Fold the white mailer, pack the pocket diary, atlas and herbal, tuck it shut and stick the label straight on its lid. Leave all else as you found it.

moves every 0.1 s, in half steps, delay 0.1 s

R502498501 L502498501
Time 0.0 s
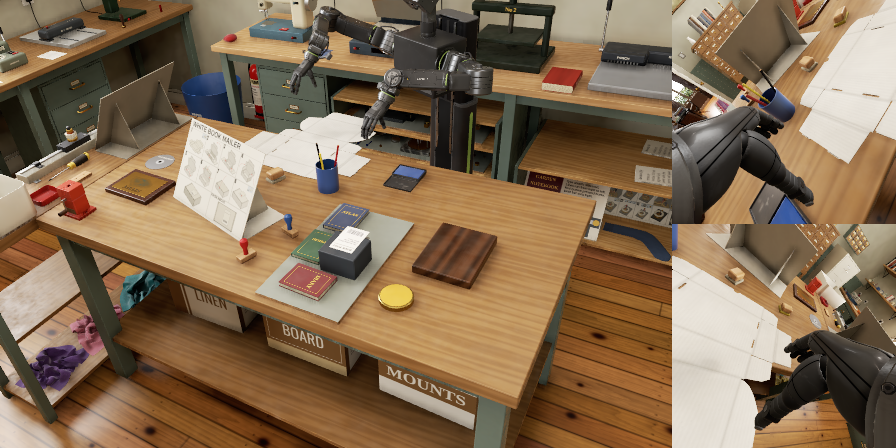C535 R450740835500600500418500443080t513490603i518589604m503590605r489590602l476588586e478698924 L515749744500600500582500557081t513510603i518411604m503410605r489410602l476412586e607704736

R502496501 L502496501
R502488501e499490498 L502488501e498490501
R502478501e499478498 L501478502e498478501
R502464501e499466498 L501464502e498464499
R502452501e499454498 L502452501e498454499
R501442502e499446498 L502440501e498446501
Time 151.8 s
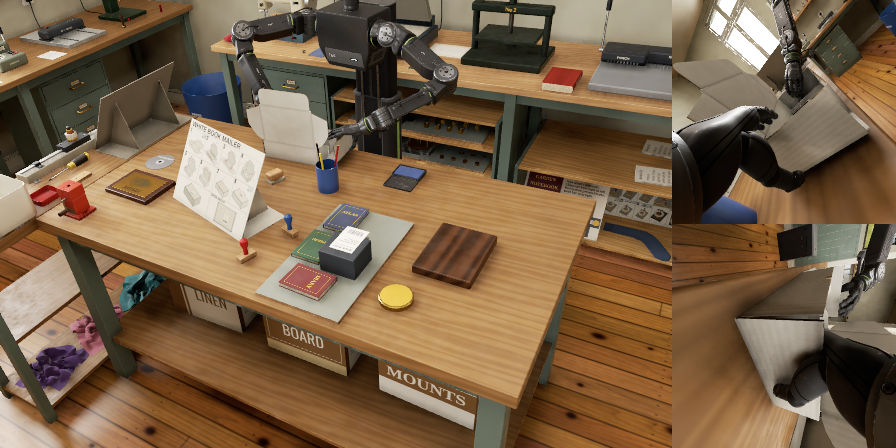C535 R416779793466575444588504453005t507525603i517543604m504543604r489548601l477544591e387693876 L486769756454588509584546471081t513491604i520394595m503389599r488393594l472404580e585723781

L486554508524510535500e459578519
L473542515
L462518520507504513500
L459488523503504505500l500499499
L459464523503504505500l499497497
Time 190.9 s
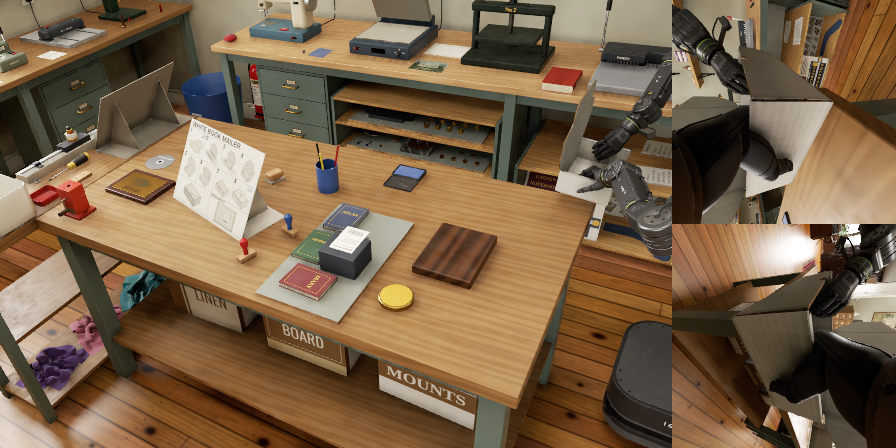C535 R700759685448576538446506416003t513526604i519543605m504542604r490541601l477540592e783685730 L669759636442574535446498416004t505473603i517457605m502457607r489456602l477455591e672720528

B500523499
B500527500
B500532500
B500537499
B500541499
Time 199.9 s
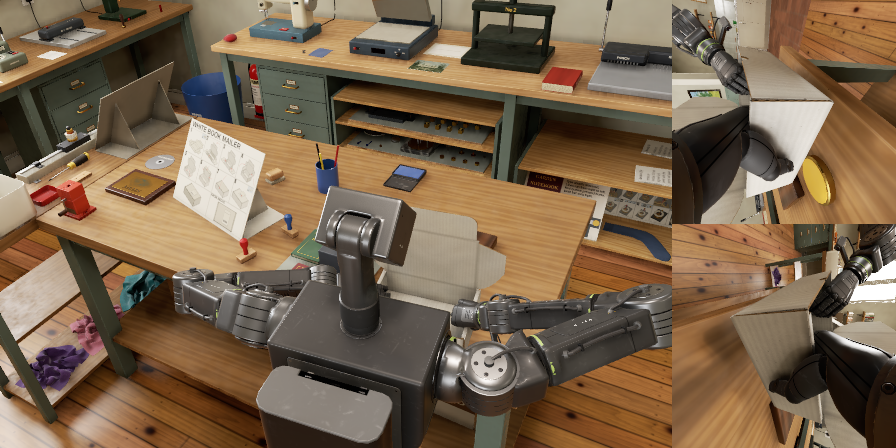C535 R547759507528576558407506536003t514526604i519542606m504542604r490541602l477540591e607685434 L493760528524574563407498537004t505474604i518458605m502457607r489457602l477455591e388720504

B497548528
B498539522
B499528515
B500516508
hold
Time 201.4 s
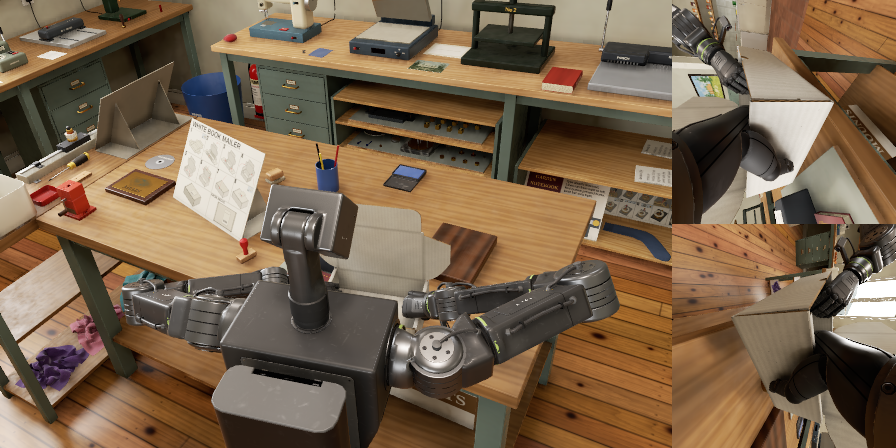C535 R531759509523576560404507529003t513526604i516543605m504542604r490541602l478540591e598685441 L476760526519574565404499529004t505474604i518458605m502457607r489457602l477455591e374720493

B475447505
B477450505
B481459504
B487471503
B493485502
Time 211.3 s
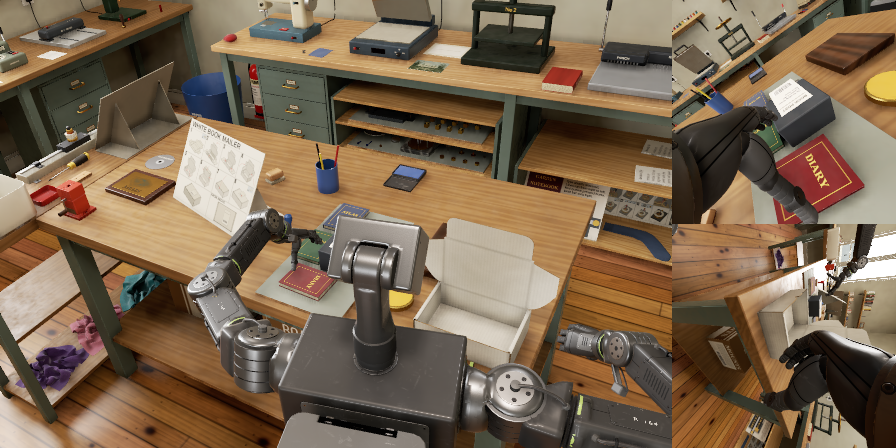C535 R610753471537576553414506550044t512511605i517568605m503567606r490568602l477570592e618698367 L456760576518598490446502416081t513525594i518396595m504396596r489396593l476400576e412714491

L491596490e520534499
L493602489m498502503
L499602496i500502501m497505506
L502602501486504508500i499507504m496510509
L506592507i497512507m494515513
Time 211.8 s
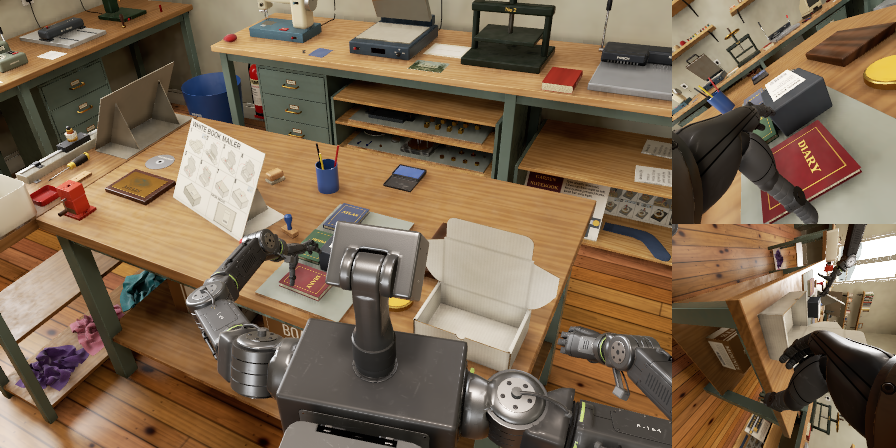C535 R610752469537576554414506550044t512511605i517568605m503567606r490568602l477570592e619697368 L453770574523597500447513416081t513525594i521385587m509379583r489396593l476400576e411720488

R501506518 L503510518496500501500t500504498i495514509m492517514r500496497l499497496 B500500500
Li494518512m491522517
Lt500503498i493519512m490524516r500497498
Li493515508m491525513
Lt499500499i493511506m491523511
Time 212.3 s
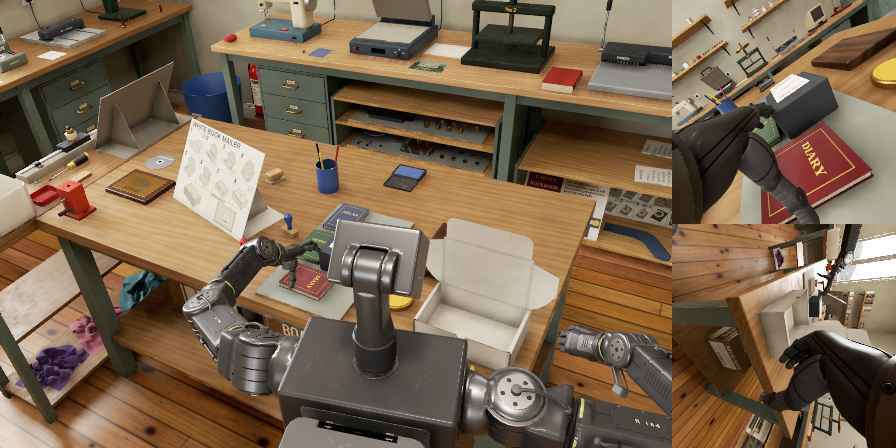C535 R611753471537576553414506550044t512511605i517568605m503567606r490568602l477570592e619698367 L454769576528596507447521418081t513528592i522394592m508387590r489392590l475399575e408721486

L496520499t500500499i493510505m492522510
L496520499i493508505m492523510
L494520500i493507504m492523509
L494520500486498508500i493506503m493523509
L491520498m493524508
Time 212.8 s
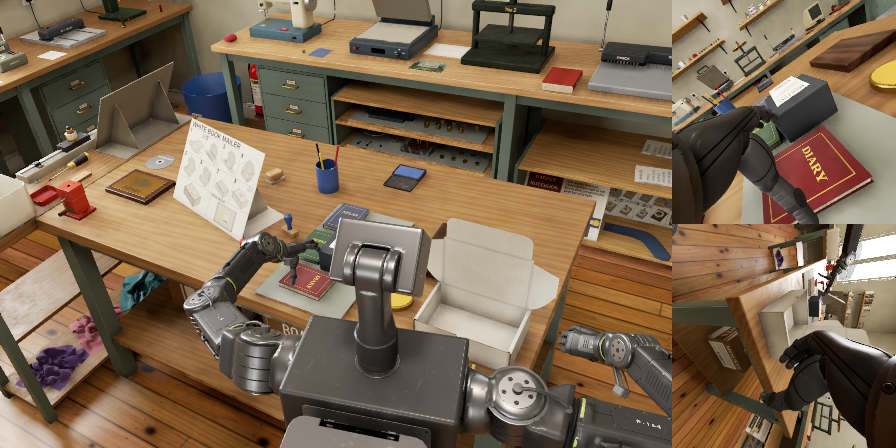C535 R611753471537576553414506550044t512511605i517568605m503567606r490568602l477570592e618697367 L455768576526596505446519418081t513529591i518396595m504390593r489392590l475399575e408720487

L491520498i495505501
L491518498i495504501m494525508
L491516498i496503501
L493516498i497502501m494526508
L493514498t500499502i500502502m496519508r500503502l500501501
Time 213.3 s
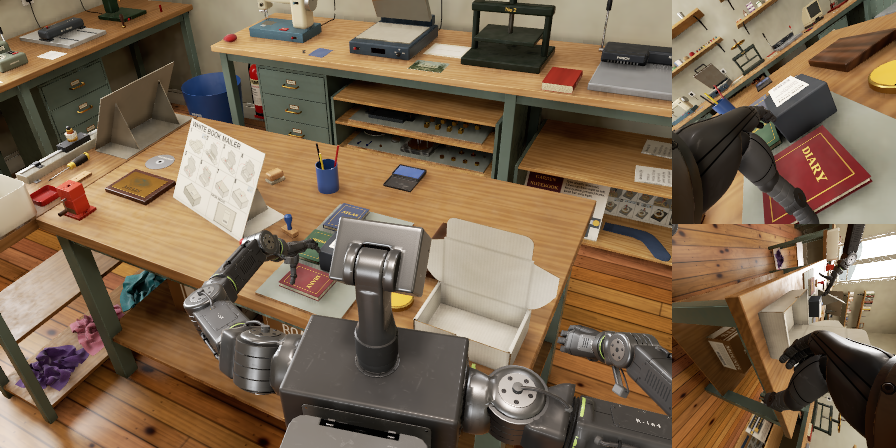C535 R610753471537576553414506550044t512511605i517568605m503567606r490568602l477570592e618697367 L455767576525597503446517418081t513528591i515397594m503390593r489392590l475399574e408719487

L489508499489498505500t500498502i502499500m499507503
L484502500487498505500t500493505i503502502m500507503r500503502
L480500509482498509500t500484508i501511505m502501500l500499499
L475500515476500512500t500482509i498513507m501503501
L472506518475500515500i496512506m501503501
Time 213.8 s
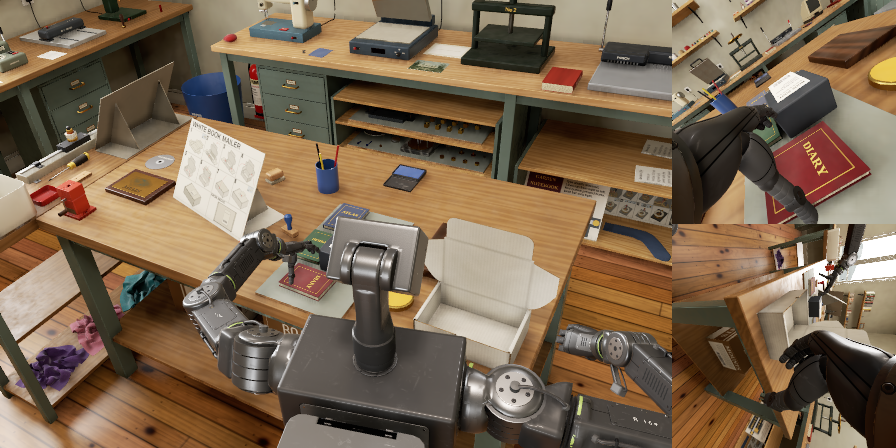C535 R610753471537576553414506550044t512511605i517568605m503567606r490568602l477570592e618698367 L452767576523597498446511417081t513518598i523394593m503399596r489395593l476400576e411717489

L471512516474500513500t500494503
L476516512480498511500t500515493i493502502m500495499
Li489502502
L485518506489496507500i485503503
Li482506505
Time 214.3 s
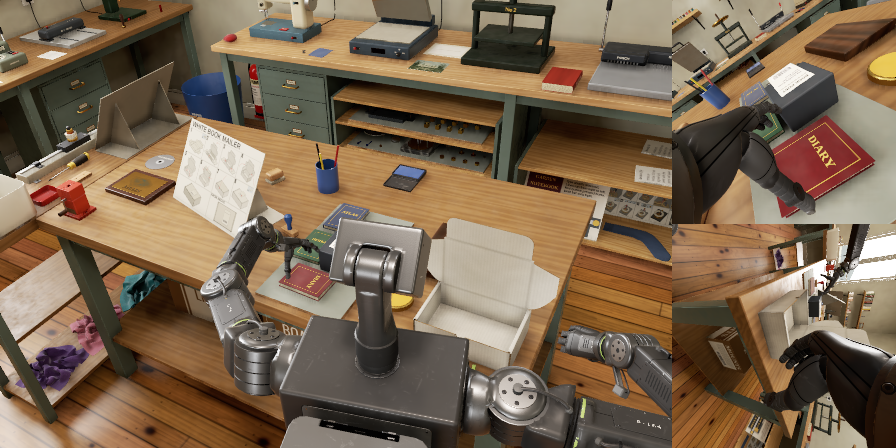C535 R610753471537576553414506550044t512511605i517568605m503567606r490568602l477570592e618697367 L449766578518598488444501417081t513522596i532392592m503396596r489395593l476399575e418715493

Li480508505
Li479510506
L493512506i477511506
L491498504493492506500i476512506
L488482503496492507500i475514506
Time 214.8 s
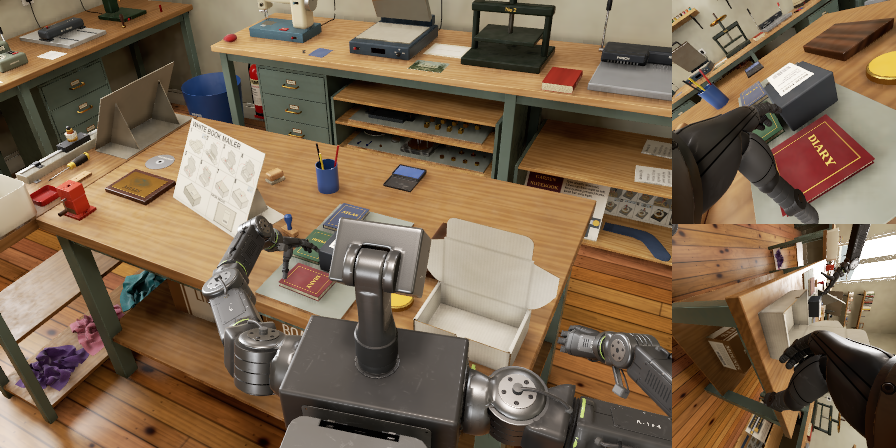C535 R610753471537576553414506550044t512511605i517568605m503567606r490568602l477570592e618697367 L450766578518598488443501418081t513525595i531392592m503396596r489395593l476399575e418715493

L490480501i477514505
Li500499499
Li507492497
Li508491497
hold
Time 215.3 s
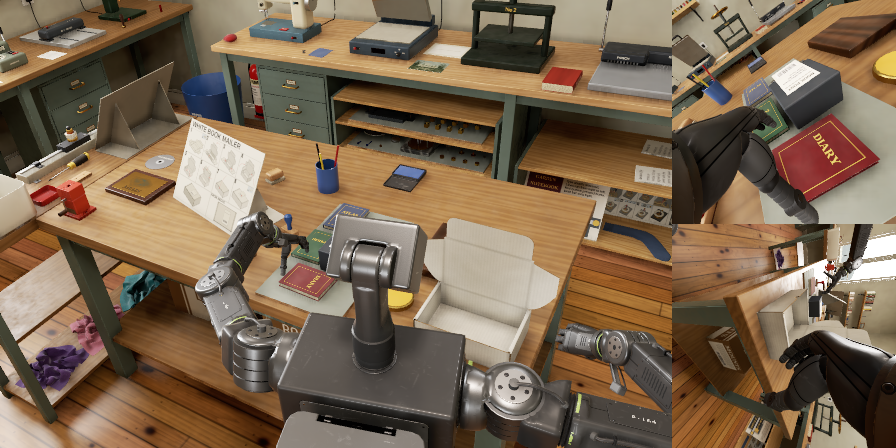C535 R610753472537576553414506550044t512511605i517568605m503567606r490568602l477570592e618698367 L448763578516598487446498416081t513525595i513400596m503395596r489395593l476399575e415713493

L498500501i503498499
hold
hold
hold
L507526494500498500500
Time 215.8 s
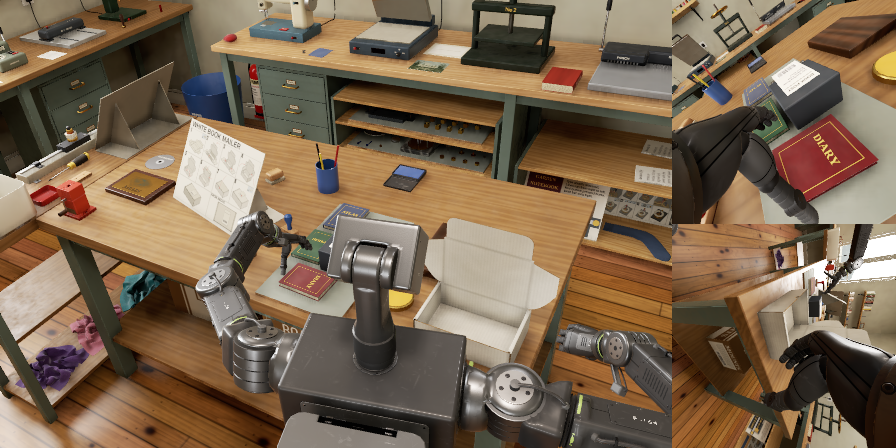C535 R610753472537576553414506550044t512511605i517568605m503567606r490568602l477570592e618698367 L448763579516598487446497416081t513525595i517397595m503395596r489395593l476399575e416713493

L512554491
L518576489
L516580490
L510570491
L504556493
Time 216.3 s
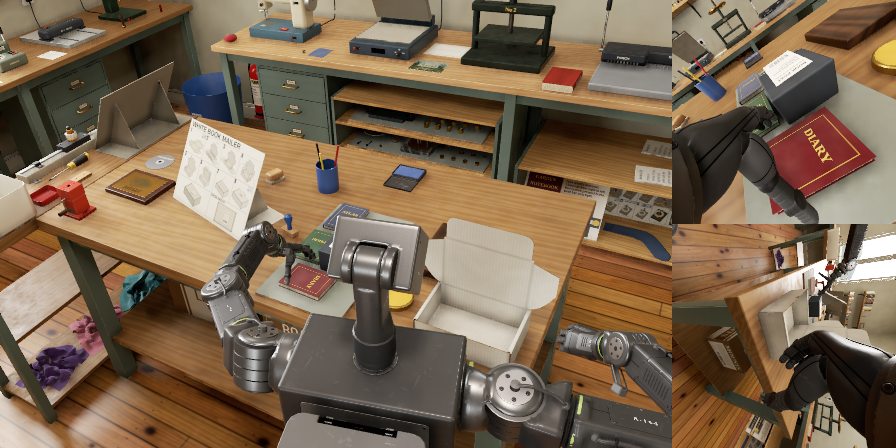C535 R610753472537576553414506550044t512511605i517568605m503567606r490568602l477570592e618698367 L451774577516598487447497416081t513525595i517396595m503395596r489395593l476399575e419719492

L500536494
hold
hold
hold
hold
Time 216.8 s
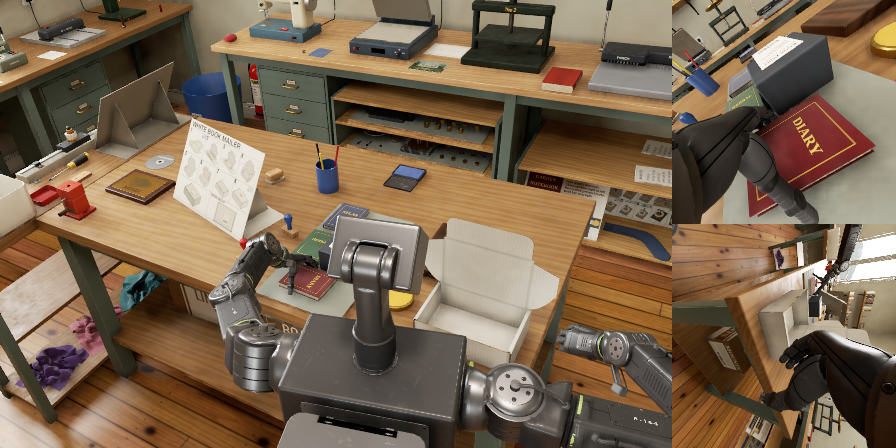C535 R610753471537576553414506550044t512511605i517568605m503567606r490568602l477570592e618698367 L451781577516598487447497416081t513525595i517396595m503395596r489395593l476399575e421721492

Lt500497502i500502502m500503502r500503502l501503503
L499498498t500495503i500504503m500506503r500505504l501505505
Li500505504m500505504
Lt500497502i500506504m500505504r500505503l500505504
L498500499i500506504m500506504r500506503l500505504
Lt500499501i500502501m500507504r500505503
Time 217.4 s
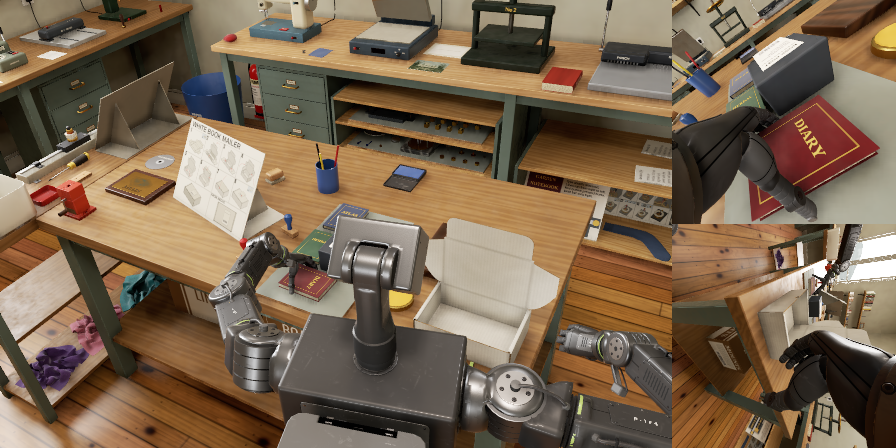C535 R610753471537576553414506550044t512511605i517568605m503567606r490568602l477570592e618698367 L451780577516598487447498415081t513520598i517402600m503399600r490402597l477406581e421720492

Lt500498501m500508504r500504503l500499499
Lt500497502m500508504r500504503
L499504496t500496502m500509504r500505503
Lt500498501m500510504r500506502
Lt500501499r500501500
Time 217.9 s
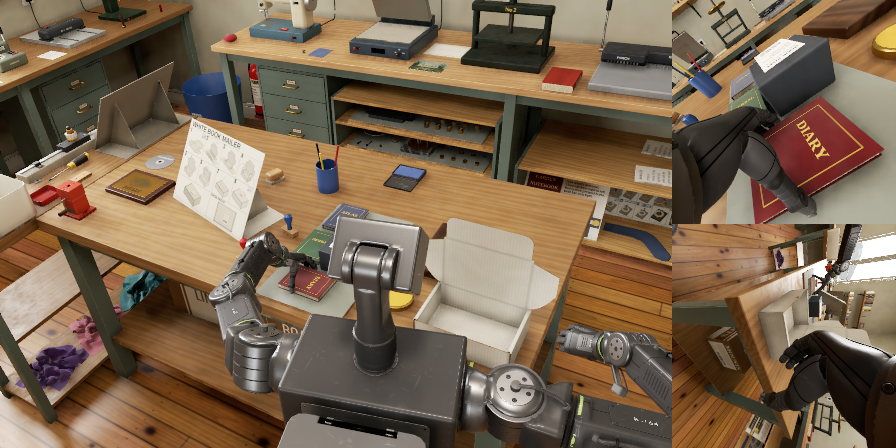C535 R610753471537576553414506550044t512511605i517568605m503567606r490568602l477570592e618698367 L451780577516598488447499415081t513518600i517403600m504402603r490406601l477405580e421720492

Lm500510503
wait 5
Lt500498501i500501501m499505501r500501500l500501501
Lt500491503i500505502m499507501r500502501
Lt500484505i500508503m499510502
Lt500480505i500510503m500512502r500503501
Lr500505501
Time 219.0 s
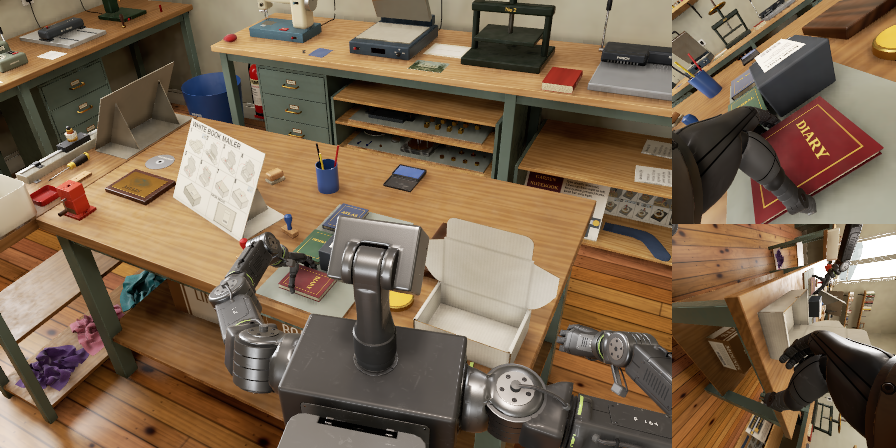C535 R610753471537576553414506550044t512511605i517568605m503567606r490568602l477570592e618698367 L451780577516598488447499415081t513516600i517405601m504402602r490406600l477406581e421720492

Lt500483505r500506502
Lt499484504
L498506494r500505502
L499506496t499484504
hold
hold
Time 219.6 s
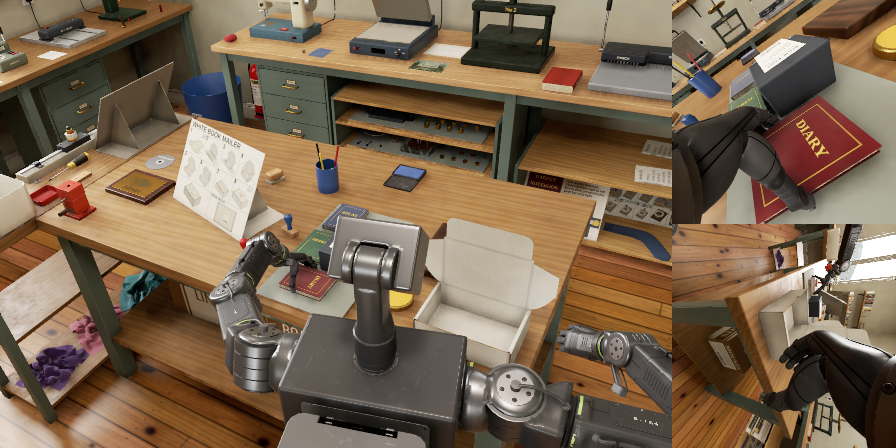C535 R610753471537576553414506550044t512511605i517568605m503567606r490568602l477570592e618698367 L451780578516598488447498415081t513515601i517405600m504404602r489405600l477406581e422720493

hold
hold
L495488497
L490468501e491478504
L484438508t498485503i500509503m499508502r501506502
L480410511
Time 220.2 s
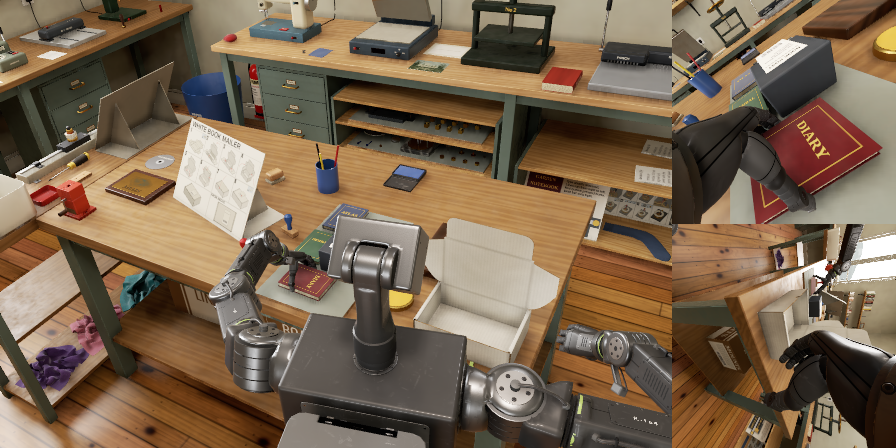C535 R610753472537576553414506550044t512511605i517568605m503567606r490568602l477570592e618697367 L450776578516598487447497416081t513516600i517406601m504406603r489406600l477406581e421718493

L487388507
L499378496
L526388466
L551408433
L572430405e417476460
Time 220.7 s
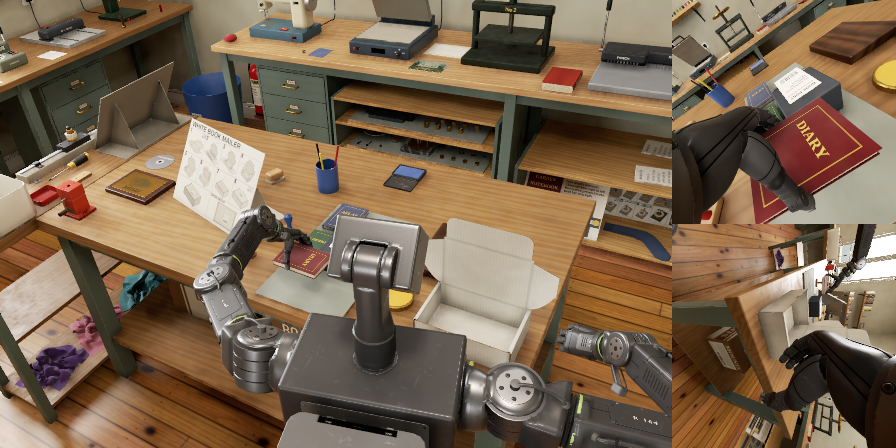C535 R610753472537576553414506550044t512511605i517568605m503567606r490568602l477570592e618697367 L452755576515598487447497415081t513515600i517406601m503406603r490406600l477406581e411710491

L583444389
L592454387
L599460387
L607466394
L610470399
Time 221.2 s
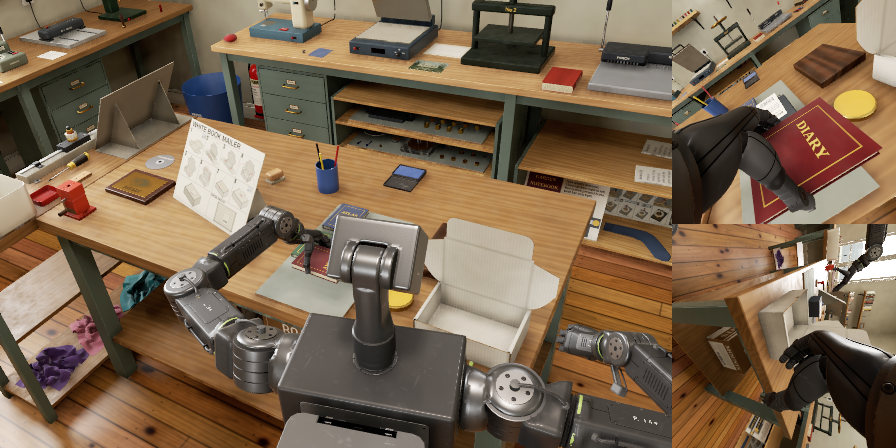C535 R610753471537576553414506550044t512511605i517568605m503567606r490568602l477570592e618697367 L469746555515598488447497415081t513515600i517406601m503406603r490406600l477406581e400707485

L615476404
L621482408499498498500e533504522
L625490416e550504532
L631496422
L633502430
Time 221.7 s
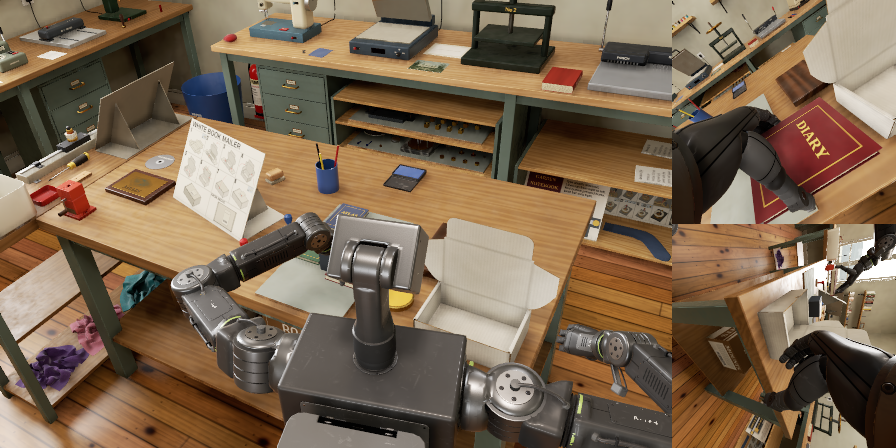C535 R610753471537576553414506550044t512511605i517568605m503567606r490568602l477570592e618697367 L493743538516598488448498415081t513515600i517406601m503406603r490406600l477406581e407707489

L634508436t497485504i500509503m501507502r501506502
L636514444
L638522451e613522537
L638528460e624522532
L640534467499500498500e628522524
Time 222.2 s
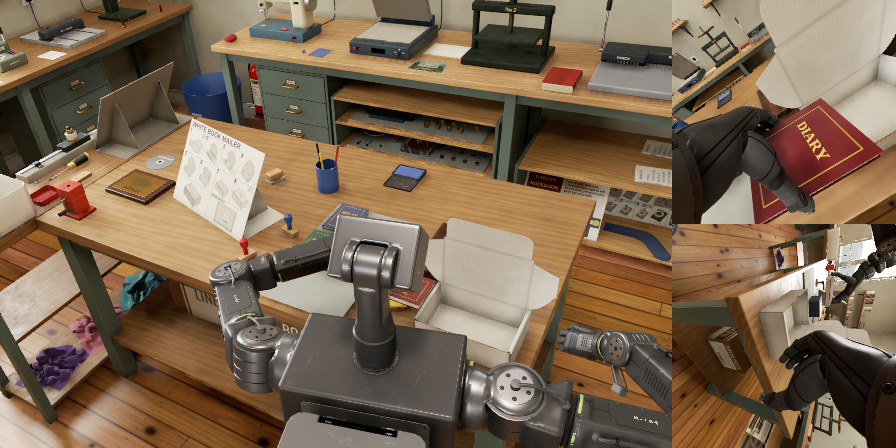C535 R610753471537576553414506550044t512511605i517568605m503567606r490568602l477570592e618697367 L520747528515598487448497415081t512516600i518407601m504407604r490407601l477406581e427712497

L640538474e632522515
L639544480t500484504m500505501r500506502
L637548487
L630550493
L615546497
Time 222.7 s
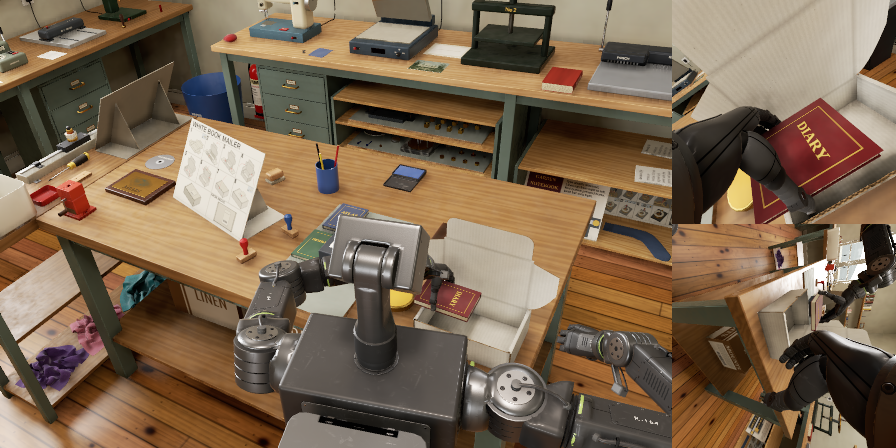C535 R610753471537576553414506550044t512511605i517568605m503567606r490568602l477570592e618697367 L548756524516598487448497415081t513516600i517407601m504407604r490407601l477406581e453716498

L593538498
L558524499
hold
hold
hold
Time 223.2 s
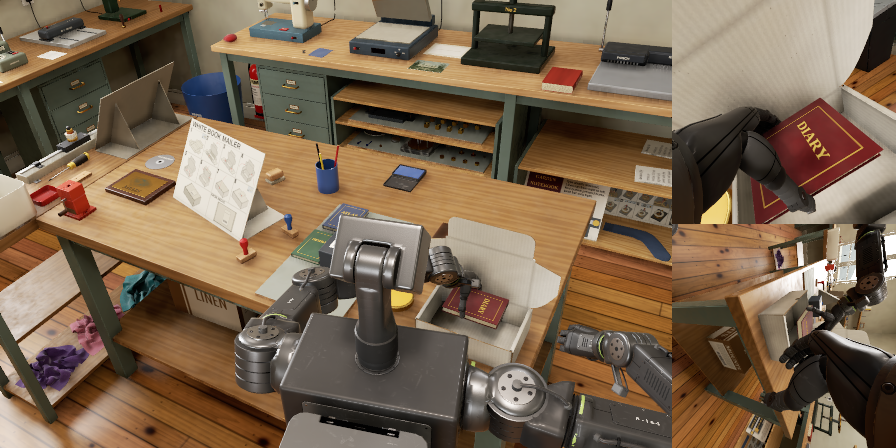C535 R610753471537576553414506550044t512511605i517568605m503567606r490568602l477570592e618697367 L560761523516598487448497415081t513516600i517407601m504407604r490407601l477406581e466718495

hold
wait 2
L498498499
L498512499500498500500
L499536498
L499564498e513524488
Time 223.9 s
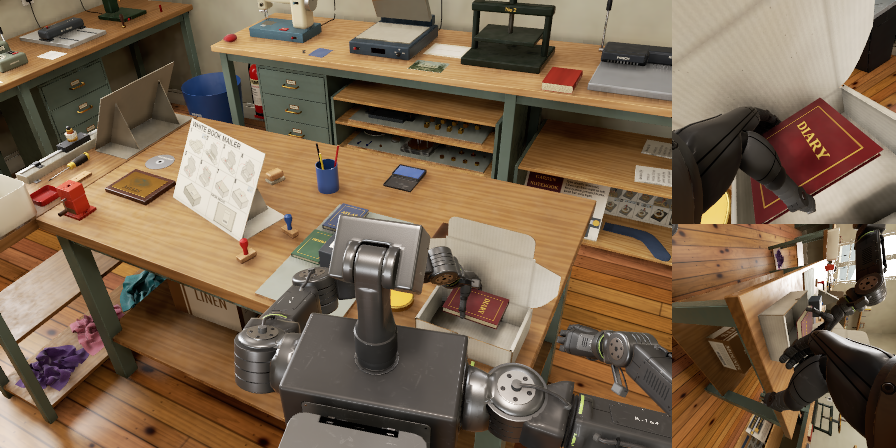C535 R610753471537576553414506550044t512511605i517568605m503567606r490568602l477570592e618697367 L560762524516598487448497415081t513516600i517407601m504407604r490407601l477406581e466719494

L501588498500498500500e516534481
L501592498t500485504m499505501e517536479
L499584498
L497566497502498499500
L497550497
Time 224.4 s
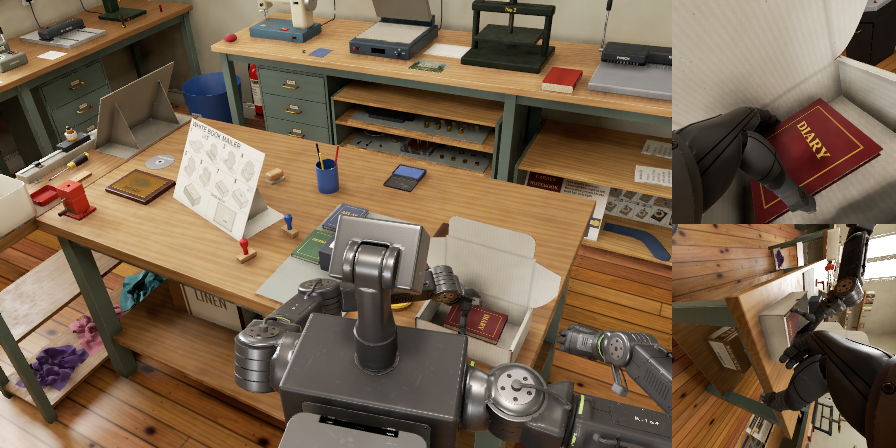C535 R610753471537576553414506550044t512511605i517568605m503567606r490568602l477570592e618697367 L561778524516598487449497414081t513516600i517407601m503407604r489407601l477406581e468726491

L497534497
hold
hold
hold
hold
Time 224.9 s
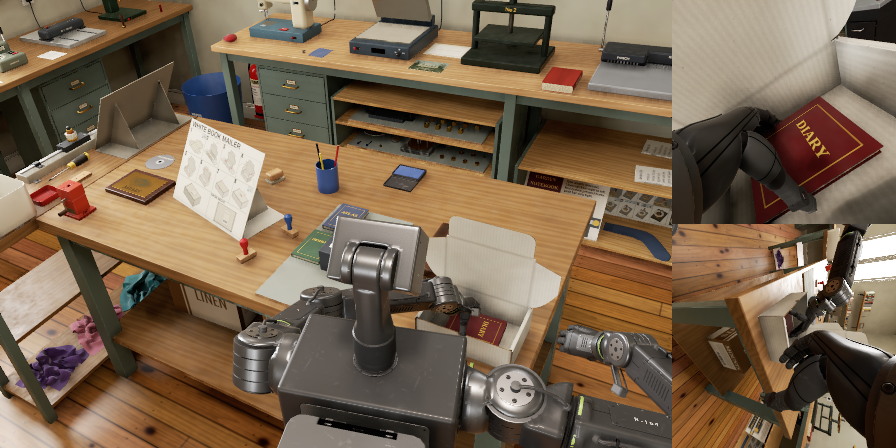C535 R610753471537576553414506550044t512511605i517568605m503567606r490568602l477570592e618697367 L561782523517598490450499414081t514516600i517406601m504406603r489407601l477406581e469727490

Lt499482504i500508502m500507502r500504501
hold
R498494501 Lt499491503i500504502m500504502r500502501
R496484499 Lt500501500i500500501m500500501r500501500
R493470498 L498508499t500502499i500499500m500499500r500499500l500499499
R490456494 L498502499t500502499i500499499m500498499r500499499l500498498
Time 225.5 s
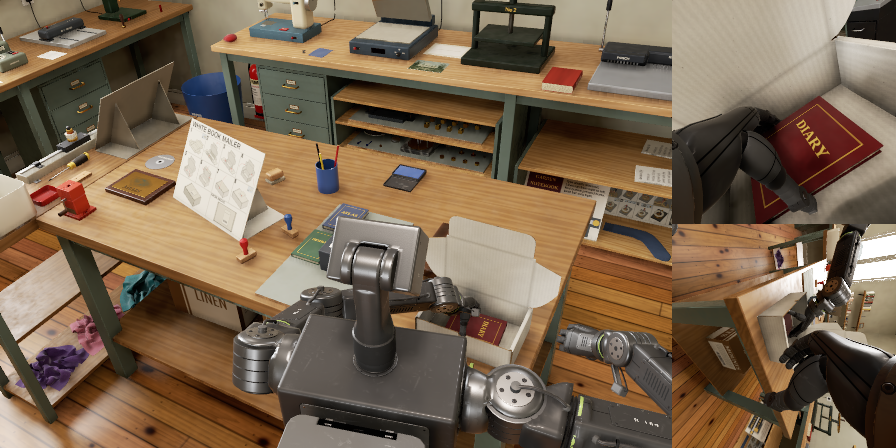C535 R610751471537576553414506550044t512511605i517568605m503567606r490568602l477570592e618697366 L561782523517598490450500414081t514518600i517404601m504406602r489406600l477406581e469727490

R488446493 L498480501t499502499i500499499m500497499r500498499l500497498
R485436489 L499448502t500502499i500498498m500496498r500497498l500497497
R482430488 L497412503496500501500t503507495i500492495m500491495r500490493l499495495
R480426487 L490384501498498501500t500506496i500493496m500489493l499496496e485446529
R480424487 L468384502500494500500t500504496m499489493l499497498
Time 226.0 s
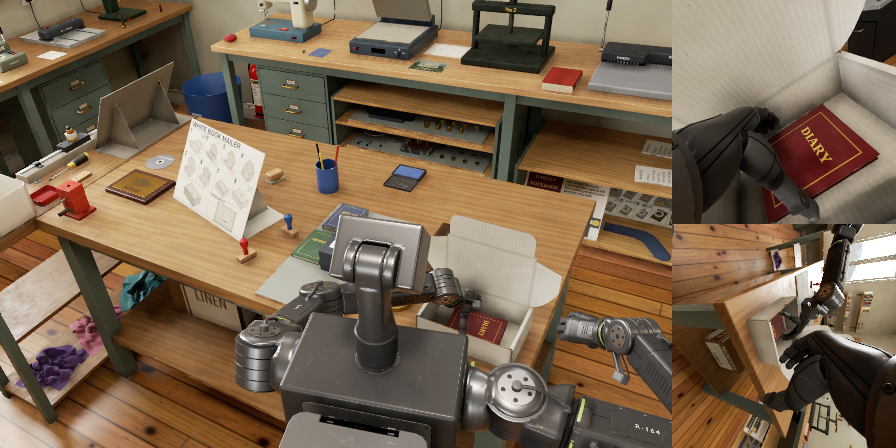C535 R607740469537576553414506550044t512511605i517568605m503567606r490568602l477570592e616698363 L561772524516598488450498413081t516525596i517398596m504399598r489397595l476400576e467723492

R480426489 L433402503500486500500t497501499m499492494
R482426488 L398428504500480500500
R480426489 L373448504500476500500m500502501e390482523
R480426489e501506502 L360462503501474502500m500504503e379464521
R480426489 L356468503499472502500e379442519
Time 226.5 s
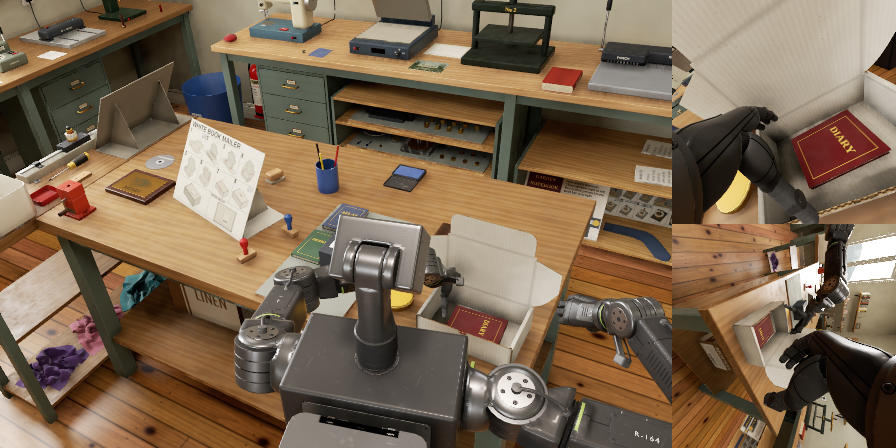C535 R604725467537576553414506550044t512511605i517568605m503567606r490568602l477570592e616698361 L543757525518598491461499408081t513525595i517397596m503394594r489395593l476400576e450717498

R482428488 L354472503499472502500e379430513
R484428488 L354472503499470502500e382416506
R484432488 L352472504499470502500e381424494
R485438489 L354472503499470502500e386428484
R485448491 L364476502499474502500e399442477
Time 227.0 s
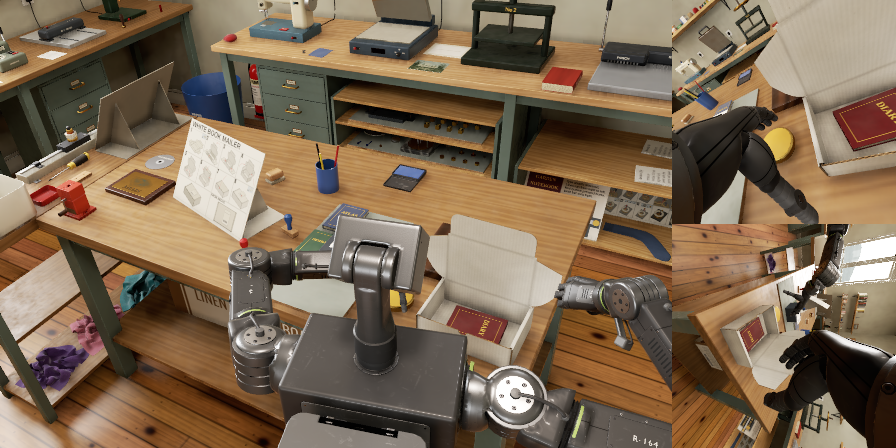C535 R601712465537576553414506550044t512511605i517568605m503567606r490568602l477570592e617698363 L516752527519598495480499402081t513525595i517397596m503396596r489395593l476400576e427703499

R488458493 L386480501499478502500e415458475
R490470494 L418484501501484502500e439472479
L451490501
hold
R499496498 L491498498498498501500
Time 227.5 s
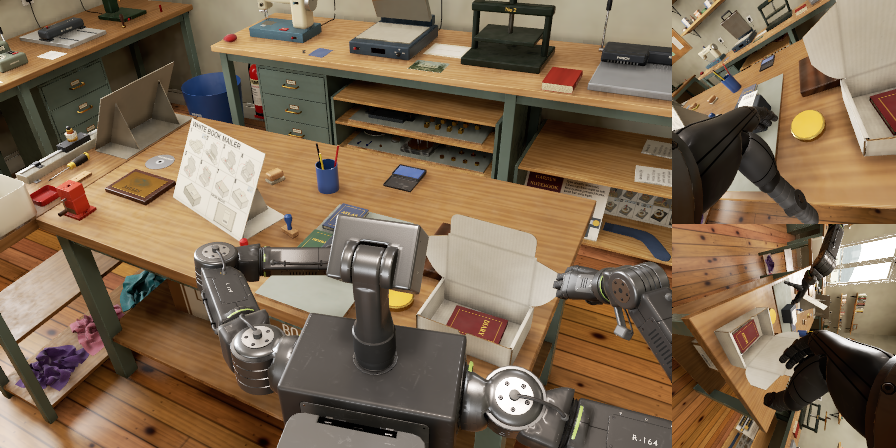C535 R600706464537576553414506550044t512511605i517568605m503567606r490568602l477570592e617697364 L500749528518598497490499400081t513525595i517397596m503396596r489395593l476400576e415697495

hold
hold
hold
B501501500
B504505501
B508511503
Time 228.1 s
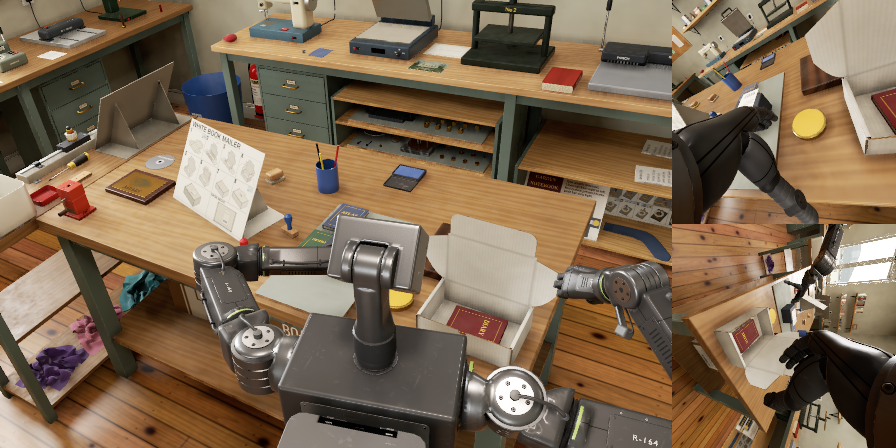C535 R600706465537576553414506550044t512511605i517568605m503567606r490568602l477570592e617697365 L500749528518598496491498400081t513525595i517397596m503396596r489395593l476400576e414697496

B512518506
B516524507
B521530509
B524536510
B527540512
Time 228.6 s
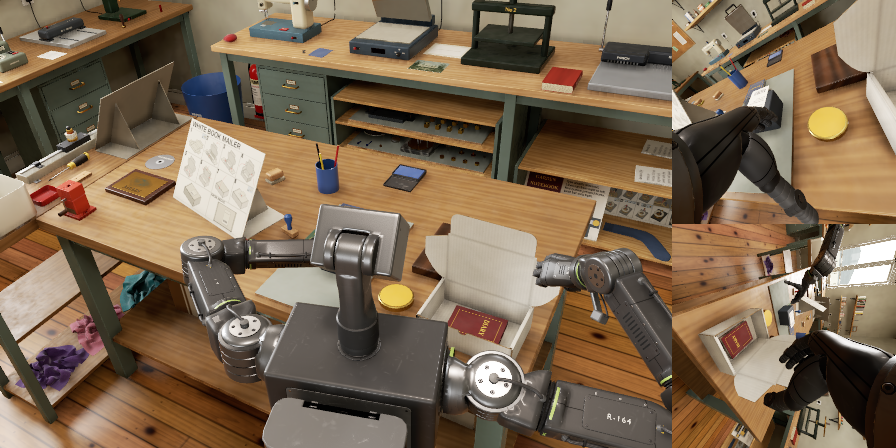C535 R589706478535576554413506548044t512511605i517568605m503567606r490568602l477570592e607697382 L488749539518598497493498400081t513525595i517397596m503396596r489395593l476400576e401697506

B530545513
B534549515
B536553515
B538555516
B539558517
